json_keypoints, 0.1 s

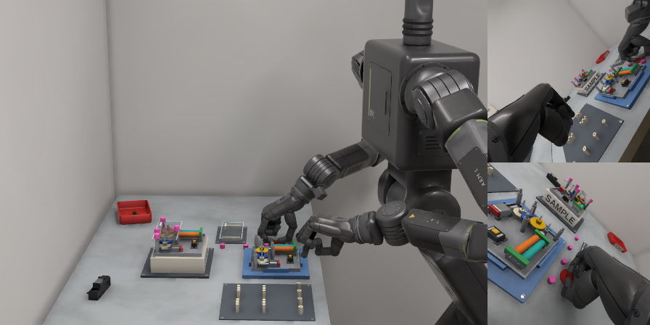R 255 -229 1, 7 0 -100, 100 -5 7, 0, tips 17 35 107, 19 57 109, 6 43 74, -10 40 66, -22 39 60. L 249 100 107, 52 -25 -82, -64 53 -56, 0, tips 21 -44 80, 17 -48 125, 6 -44 74, -10 -40 66, -22 -39 59. Base. Camera 614 1689 762, -14 -95 -27, -99 14 0
{"right": {"points": [246.0, -228.7, 120.6, 244.7, -228.1, 0.2, 264.7, -229.1, 1.6], "thumb": [17.2, 35.3, 106.9], "index": [18.5, 57.4, 109.1], "middle": [6.4, 43.3, 74.1], "ring": [-10.2, 40.1, 66.0], "little": [-21.8, 38.6, 59.7]}, "left": {"points": [186.8, 129.7, 204.8, 242.6, 105.3, 100.9, 255.3, 94.7, 112.1], "thumb": [21.0, -44.0, 80.4], "index": [17.1, -48.2, 124.6], "middle": [5.8, -43.8, 74.1], "ring": [-10.0, -40.0, 65.8], "little": [-22.2, -38.5, 59.4]}, "base": [0.0, 0.0, 0.000]}

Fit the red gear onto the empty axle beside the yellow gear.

{"right": {"points": [245.9, -228.2, 119.9, 244.5, -227.6, -0.5, 264.5, -228.6, 0.9], "thumb": [18.2, 37.1, 104.4], "index": [19.5, 53.0, 105.5], "middle": [6.4, 43.3, 72.1], "ring": [-10.2, 40.1, 64.0], "little": [-20.8, 39.6, 57.7]}, "left": {"points": [186.9, 129.7, 204.7, 242.8, 105.3, 100.9, 255.5, 94.8, 112.1], "thumb": [21.2, -44.3, 79.7], "index": [16.7, -48.2, 125.0], "middle": [5.8, -43.8, 74.0], "ring": [-10.1, -40.1, 65.8], "little": [-22.1, -38.5, 59.4]}}
